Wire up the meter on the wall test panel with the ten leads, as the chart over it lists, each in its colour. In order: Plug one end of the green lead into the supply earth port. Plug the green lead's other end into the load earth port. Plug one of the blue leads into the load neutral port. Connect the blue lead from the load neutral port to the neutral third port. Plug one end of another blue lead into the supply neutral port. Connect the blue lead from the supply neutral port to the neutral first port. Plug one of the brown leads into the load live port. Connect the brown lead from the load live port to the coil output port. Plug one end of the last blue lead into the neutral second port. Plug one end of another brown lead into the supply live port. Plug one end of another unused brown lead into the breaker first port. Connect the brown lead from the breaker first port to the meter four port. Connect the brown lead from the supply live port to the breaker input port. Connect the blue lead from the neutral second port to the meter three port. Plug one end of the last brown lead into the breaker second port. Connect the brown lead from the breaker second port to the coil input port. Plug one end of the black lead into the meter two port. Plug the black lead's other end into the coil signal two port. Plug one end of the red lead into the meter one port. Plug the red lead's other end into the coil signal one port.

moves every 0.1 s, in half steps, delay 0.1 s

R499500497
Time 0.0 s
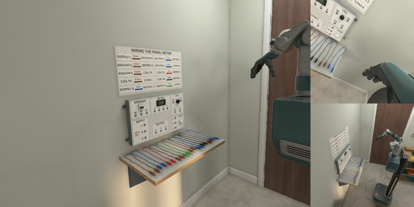C509 R657507489500600500450500587096t515488623i521606624m504606625r487607622l472604602e733498435

B502503501
B509509505
R494498498 B518518510
B527528514
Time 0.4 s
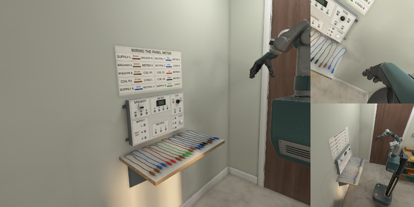C509 R654507489499600500450500586096t515488623i521606624m504606625r487607622l472604602e731498436

B533536518
B538542521
B542545523
B543546524
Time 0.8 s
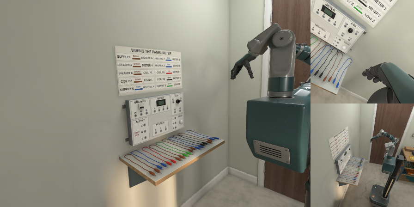C509 R625507495500600500445500583096t515488623i521606624m504606625r487607622l472604602e708497445

B543546524
B541545523
B537541521
B532535518
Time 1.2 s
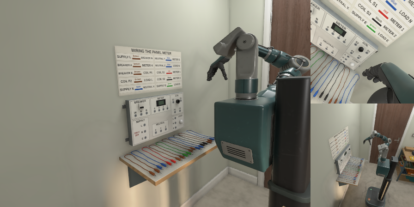C509 R589507500500600500439500579096t515488623i521606624m504606625r487607622l472604602e677498456

B526527514
B518519509
B509509505
hold
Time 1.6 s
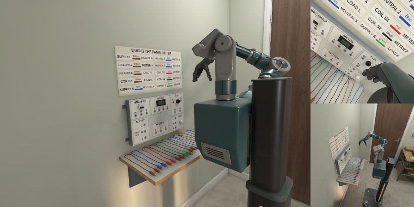C509 R570507501500600500436501577096t515488623i521606624m504606625r487607622l472604602e656499462

hold
hold
hold
hold
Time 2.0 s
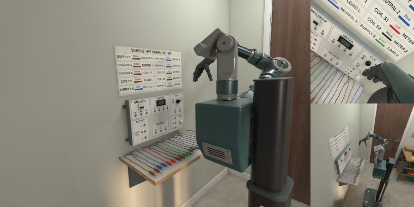C509 R571507501500600500436500577096t515488623i521606624m504606625r487607622l472604602e656498462

hold
hold
hold
R499498497
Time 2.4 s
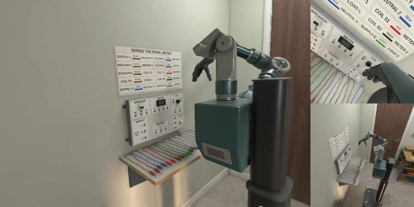C509 R570507501500600500436500577096t515488623i521606624m504606625r487607622l472604602e655498462

R498490496e502496501
R498476496e502482501
R499462497e502468501
R499452497e502460501
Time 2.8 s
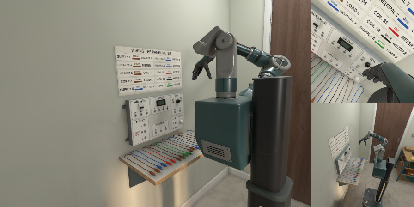C509 R570504501500600500436500577096t515488623i521606624m504606625r487607622l472604602e655496462

R499450497e499458502
R498456496e501462503
R498458496e502464501
R499460497e503466502
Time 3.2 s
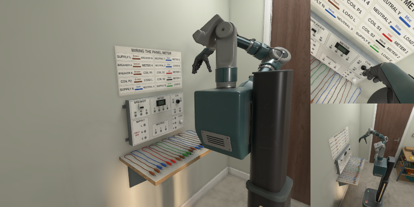C509 R570493501500600500436500577096t515488623i521606624m504606625r487607622l472604602e655486462

R499458497e503464502
R499460497e502464504
R498460499e502464504
R498468499e506470506
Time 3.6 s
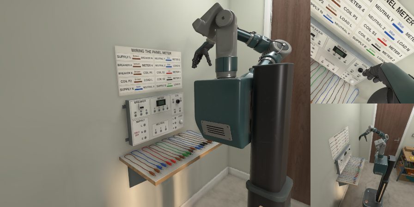C509 R570484501500600500436500577096t515488623i521606624m504606625r487607622l472604602e655477462

R498482496e506484506
hold
hold
R499498497
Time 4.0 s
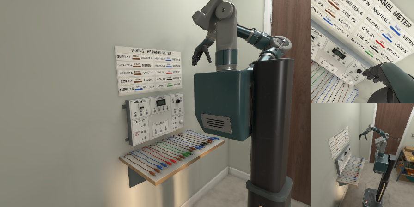C509 R570481501500600500436500577096t515488623i521606624m504606625r487607622l472604602e655472462

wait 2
Rm500498500
Ri498500500m500481499r500489501l500498501
Ri496500500m500456485r500458494l502476507
Ri495500500m502445462r502437467l506446496
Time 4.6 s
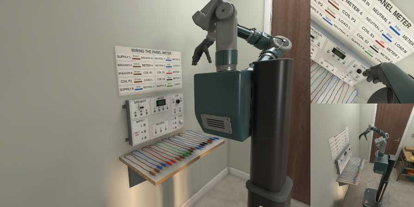C509 R570481501500600500436500577096t515488623i520606624m504593625r487599622l472602603e655472462

Rm502460457r503450448l507440468
Ri498500500m502483470l505463455
Rl501490465
Rm500499494l500500486
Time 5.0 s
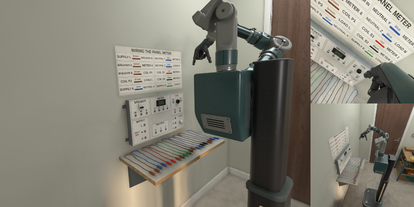C509 R570481501500600500436500577071t515488623i516605624m506543580r490539572l479538570e655472462

Rm500500495r500501495l500501494
R497500501
R495504511502506504500
R490510529506514509500e504506501
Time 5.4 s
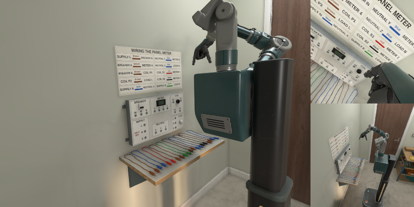C509 R570481502500600500436500577072t515488623i515606624m506543574r490540567l479539560e655472462

R486516546511520512500e506506499
R483522563515524517500e504508501
R480526578519528522500e507510500
R482530586520530528500e508512498
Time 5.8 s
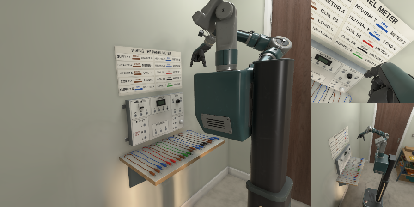C509 R567486514490599509450487586072t515488623i515606624m506543574r490540566l479539560e656472462

R485532588524526533500e511514498
R485536581526520534500e512516496
R482540567525512535500e512516496
R480548549520502535500e513516494
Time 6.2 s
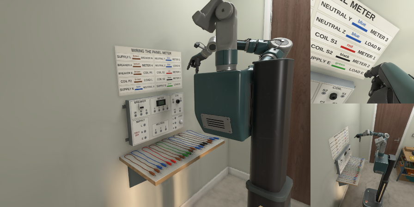C509 R563493533470591529471463588072t515488623i515606624m506543574r490540566l479539560e657474461

R476554525516492534500e513518494
R473560501509484530500e513518494
R473562480501478527500e512514493
R476562467495476523500e513512492
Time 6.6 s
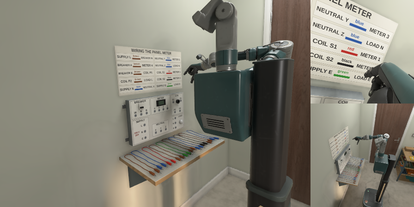C509 R556505538448579532475449582072t515488623i515606624m506543574r490540566l479539560e659477460

R481558459490476519500e511512491
R486554455487476516500e508508491
R491546456486480510500e507504490
R495534463488484507500e504502493
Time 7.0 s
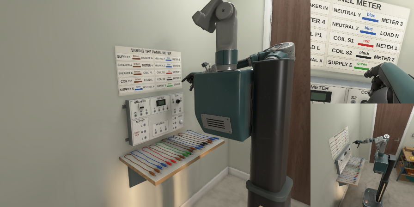C509 R552518528433572515467452581072t515488623i515606624m506543574r490540566l479539560e661480459

R495522475492490504500e503500495
R497510486
hold
R500498500500500500500
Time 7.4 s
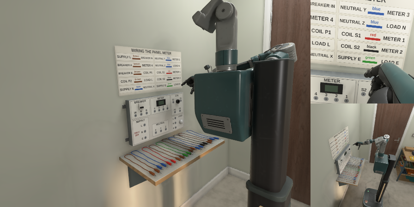C509 R551522524430571508463455581072t515488623i515606624m506543574r490540566l479539560e662481458

hold
hold
R499498497500498500500
R497500498501496503500
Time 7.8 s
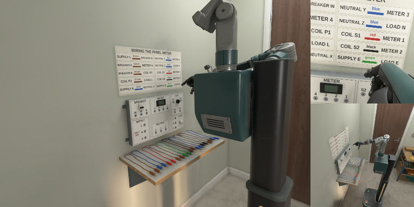C509 R552522524430571507463455581072t515488623i515606624m506543574r490540566l479539560e662480458

R494504501503492507500
R493510503505484511500
R489518502507478512500
R482530498507472514500e506568538
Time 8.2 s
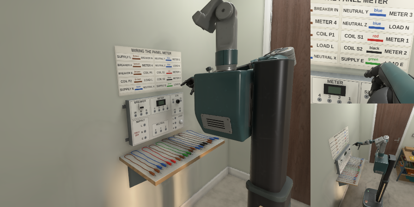C509 R550523524425567502459451577072t515488623i515606624m506543574r490540566l479539560e663485461

R473542490507464514500e502584547
R462556477509456511500e493590555
R452570464512450508500e478588562
R443582448511444505500e467586569
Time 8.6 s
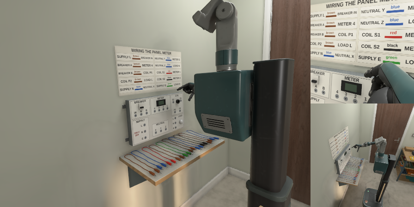C509 R544533520422560484443442559072t515488623i515606624m506543574r490540566l479539560e663502471

R440592434513438499500e451576571
R445598423516434494500e441564571
R456602418515434488500e433552569
R467596419514434485500e428536563
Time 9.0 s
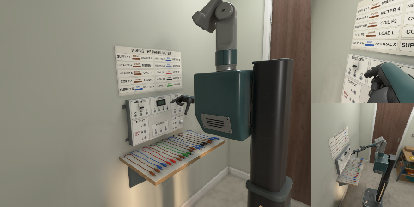C509 R532554505437564455423439520072t515488623i515606624m506543574r490540566l479539560e653519486

R481588427517438482500e428522555
R495580439517444482500e434514545
R502566453515452481500e443506536
R506550468513462484500e454502527
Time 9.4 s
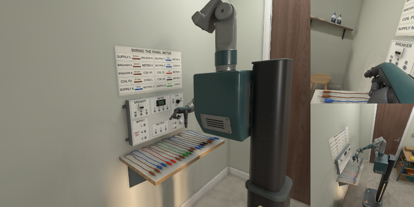C509 R530574490470576442417450477072t515488623i515606624m506543574r490540566l479539560e638525498

R506532480508474488500e466498519
R505516489504486493500
R502504494
hold
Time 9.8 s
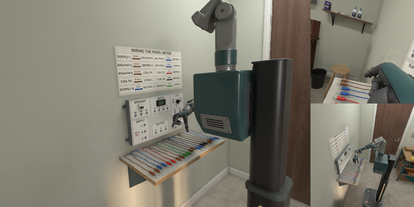C509 R532580487486581443419457460072t515488623i515606624m506543574r490540566l479539560e630525502

hold
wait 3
R501498496
hold
hold
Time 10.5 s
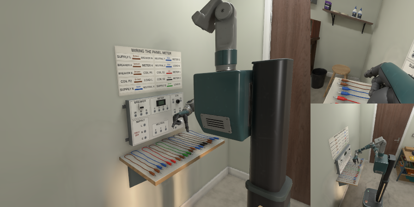C509 R533580487486581443419457460072t515488623i515606624m506543574r490540566l479539560e630525502

R500498493508490496500t500501500i500499500
R502496487518480490500t500506502i500494502
R502496479525472488500t500511501i500489501
R504498476528468487500t500514500i500485498
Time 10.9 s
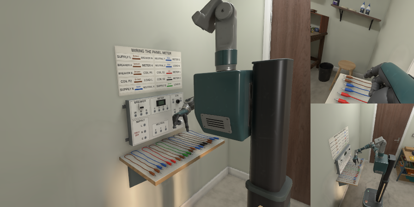C509 R533580486495586449421465449067t515491624i515602625m506543574r490540566l479539560e628524503

R505502474529466488500t500511498i500488496
R505506474531464489500t500509493i500490489
R503510478532462492500t500511486i500489485
R498512482532460495500t501510485i501491487
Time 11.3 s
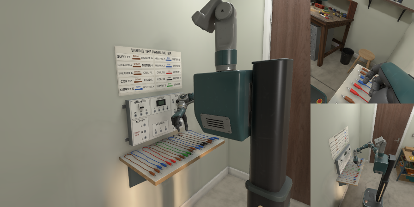C509 R535581482513595471436485424041t516507620i515583617m506543574r490540566l479539560e621520506

R494516487531460496500t500504491i501497493
R493522488530460498500t499501498i499502500
R494528491528458501500t500507498i501495499m500500499r500500498l500500499
R494532491524456504500t500502498i500499500m500501500r500500499l501500500
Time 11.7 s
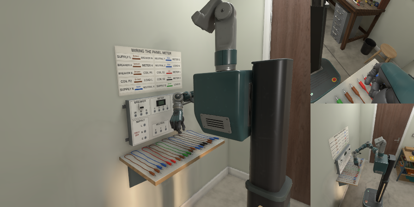C509 R534586481519598498462506408031t516515609i516578608m506543574r490540566l479539560e611518510

R495536489518454505500t501504498i501496498m500500499e457498507
R497542491516454505500t500499499i499502500m500500501r500500501
R496548492509454508500i500501500
R498552492503454507500
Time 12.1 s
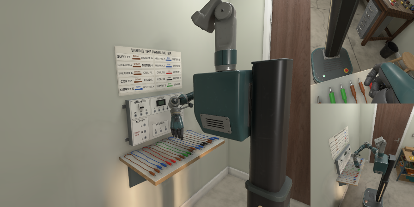C509 R533594481513598517495518402026t516518607i516575607m506543574r490540566l479539560e601518511

R502552494497456505500
R501550496491458503500
R499546497484464502500
R499540497483470501500
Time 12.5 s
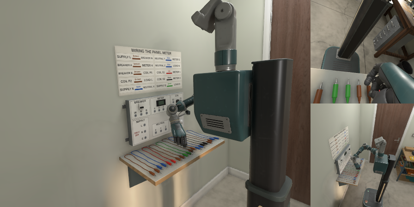C509 R533605480504599514527513405027t516518606i516576607m506544575r490540566l479539560e594524511

R501532498482476498500
R499524497485484497500
R498512499491492499500
hold
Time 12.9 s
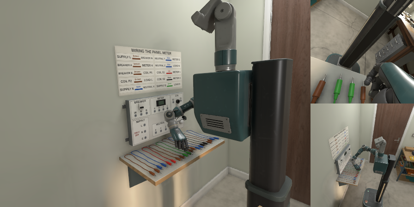C509 R533612479504600502542501409027t516518606i516576607m506544575r490540566l479539560e589530511

hold
hold
hold
R506508494501508498500
R515516488501514498500
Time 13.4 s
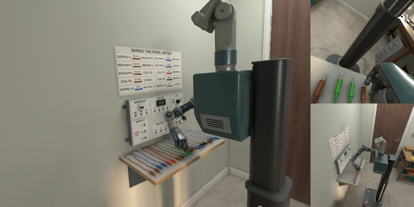C509 R533612479504600502542500409027t516518606i516576607m506544575r490540566l479539560e589530510

R520522487500516500500
R519522486500518500500
R514520490500514500500
R507518493500508500500
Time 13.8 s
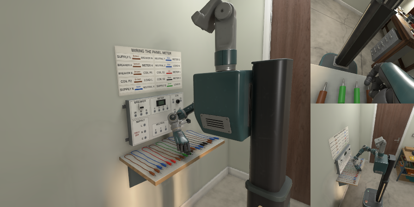C509 R537617477505600502530500405027t516518606i516576607m506544575r490540566l479539560e594532510

R503516495
R501516498500498500500
R499512502502490501500
R498506503502480501500
